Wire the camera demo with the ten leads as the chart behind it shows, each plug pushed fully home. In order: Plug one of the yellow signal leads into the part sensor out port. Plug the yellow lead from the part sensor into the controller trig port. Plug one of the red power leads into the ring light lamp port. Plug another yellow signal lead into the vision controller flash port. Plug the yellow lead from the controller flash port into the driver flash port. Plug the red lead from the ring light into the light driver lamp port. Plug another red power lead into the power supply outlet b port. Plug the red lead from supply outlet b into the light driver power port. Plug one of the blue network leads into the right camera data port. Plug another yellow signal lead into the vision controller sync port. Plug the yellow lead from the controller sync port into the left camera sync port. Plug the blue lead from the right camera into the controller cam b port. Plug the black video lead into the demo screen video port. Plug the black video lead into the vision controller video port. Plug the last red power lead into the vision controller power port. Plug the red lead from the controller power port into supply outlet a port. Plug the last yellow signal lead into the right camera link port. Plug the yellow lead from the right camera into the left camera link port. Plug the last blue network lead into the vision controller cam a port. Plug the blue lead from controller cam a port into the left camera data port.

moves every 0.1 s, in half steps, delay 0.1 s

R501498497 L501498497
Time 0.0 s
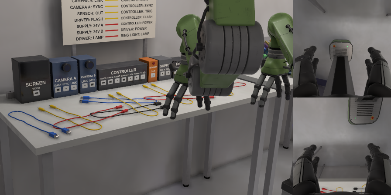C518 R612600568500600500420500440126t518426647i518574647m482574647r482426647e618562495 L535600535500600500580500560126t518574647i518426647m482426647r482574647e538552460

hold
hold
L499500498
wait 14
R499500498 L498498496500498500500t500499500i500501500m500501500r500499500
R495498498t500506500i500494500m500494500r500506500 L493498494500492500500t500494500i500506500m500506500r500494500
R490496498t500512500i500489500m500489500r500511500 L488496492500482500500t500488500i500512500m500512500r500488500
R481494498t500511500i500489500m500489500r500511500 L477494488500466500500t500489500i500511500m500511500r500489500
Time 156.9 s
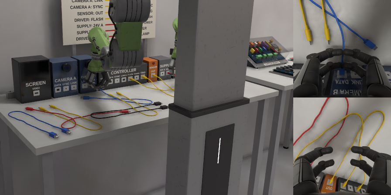C518 R543618717499600500452500412041t518472631i518528630m482528631r482472631e560576645 L444629687497600505419500442000t519509631i518494631m482492630r482508630e470576612

L495496503
L499498498
L500500496
L502500495
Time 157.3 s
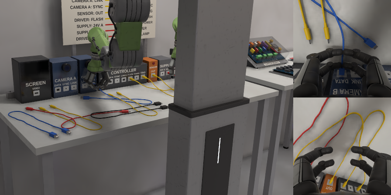C518 R543619718499600500452500412041t518472631i518528630m482528631r482472631e560576645 L444630688497600505419500442000t519509631i518494631m482492630r482508630e470576612

L504500494
hold
L502498495
hold
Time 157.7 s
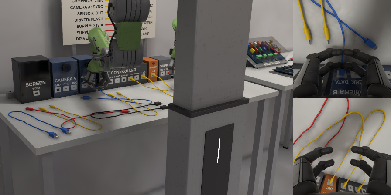C518 R543619718499600500452500412041t518472631i518528630m482528631r482472631e560576645 L444630687497600505419500442000t519509631i518494631m482492630r482508630e471576611

Lt500489493m500514491
Lt500496495i500508493m500506495r500494495
Lt500510500i500491498m500492499r500508499
Lt500518500i500479500m500481501r500518501
Lt500519501i500476501m500479502r500520502
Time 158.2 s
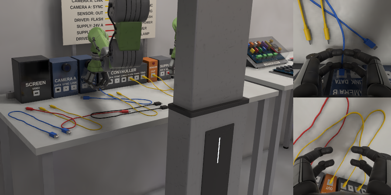C518 R543619718499600500452500412041t518472631i518528630m482528631r482472631e560576645 L444630687497600505419500442000t519510630i518494629m482491629r482509629e470576611

Lt500511500i500484501m500486501
Li500494500r500506500
Lm500499500
hold
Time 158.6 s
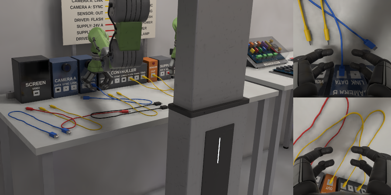C518 R543619718499600500452500412041t518472631i518528630m482528631r482472631e560576645 L444630687497600505419500442041t519529631i518472631m482472631r482528631e471576611

Lt500499500
hold
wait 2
L502498495
L504496494
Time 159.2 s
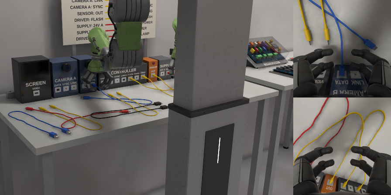C518 R543619718499600500452500412041t518472631i518528630m482528631r482472631e560576645 L444630687497600505419500442040t519528631i518472631m482472631r482528630e471576611

L503490492
L506484489
L513478485497500497500
L524472485494502496500
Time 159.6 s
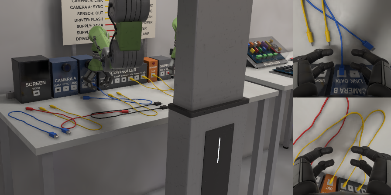C518 R543619718499600500452500412041t518472631i518528630m482528631r482472631e560576645 L445627685497600505419500442040t519528631i518472631m482472631r482528630e471576610

L546478485494502496500
L567486487494502496500
L583494493
L589502497497502499500
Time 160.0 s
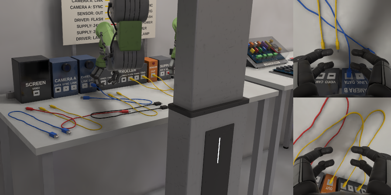C518 R543619718499600500452500412041t518472631i518528630m482528631r482472631e560576645 L457623683499600501418500443040t519528631i518472631m482472631r482528630e475575609

L581510498499504498500
L563514498
L542514496
L522512496
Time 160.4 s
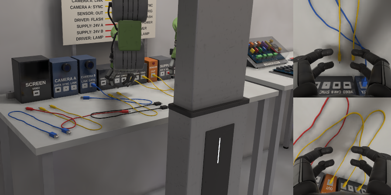C518 R543619718499600500452500412041t518472631i518528630m482528631r482472631e560576645 L473626683499600500417500444040t519528631i518472631m482472631r482528630e481577607

L510506498
hold
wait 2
L498502496t500495500i500505500m500505500r500495500
L498508496
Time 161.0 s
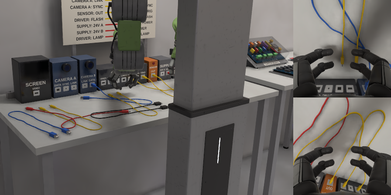C518 R543619718499600500452500412041t518472631i518528630m482528631r482472631e560576645 L475627683500600500417500444040t519528631i518472631m482472631r482528630e482578607

L498516496500498500500i500505500m500505500r500495500
L498520496t500498500i500505500m500505500r500495500
L500522496i500505500m500505500r500495500
L500522496t500498500i500505500m500505500r500495500
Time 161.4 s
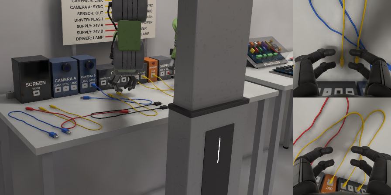C518 R543619718499600500452500412041t518472631i518528630m482528631r482472631e560576645 L475630683500600500417500444029t519523631i518478631m482478631r482522630e482580607

L498522496500498500500t500497500i500505500m500505500r500495500
L499522498t500496500i500505500m500505500r500495500
L499518498t500496500i500505500m500505500r500495500
L499514498t500496500i500505500m500505500r500495500
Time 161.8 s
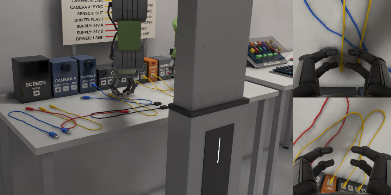C518 R543619718499600500452500412041t518472631i518528630m482528631r482472631e560576645 L475636682500600500418500443020t519520631i518484631m482484631r482516630e482582606

L501508497t500496500i500505500m500505500r500495500
Lt500496500i500505500m500505500r500495500
Lt500496500i500505500m500505500r500495500
Lt500495500i500505500m500505500r500495500
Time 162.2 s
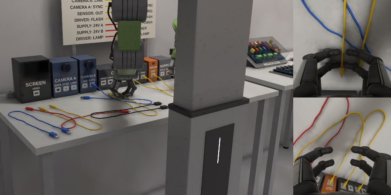C518 R543619718499600500452500412041t518472631i518528630m482528631r482472631e560576645 L475638682500600500418500443009t519514631i518490631m482490631r482511630e482582606

Lt500495500i500505500m500500499r500501500
Lt500495500i500505500r500501499
Lt500495499i500506499
Lt500494499i500506499
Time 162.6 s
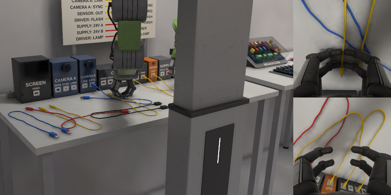C518 R543619718499600500452500412041t518472631i518528630m482528631r482472631e560576645 L475638682500600500418500443000t519510632i518494632m482490631r482511631e482583606

Lt500497497i500505496m500504498r500496498
Lt500493494i500511492m500510495r500490495
Lt500489492i500517488m500515492r500485492
L499498498i500516489
